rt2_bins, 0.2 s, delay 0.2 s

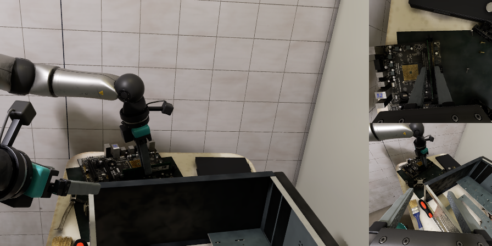R 346 -22 234, 41 72 -57, 87 -50 -1, 80. L 486 320 36, 20 6 -98, 29 -96 0, 18. Camera 437 -597 636, 13 88 -45, 99 -11 8

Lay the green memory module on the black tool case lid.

0 128 128 128 128 128 128 0 128 128 128 128 128 128 255
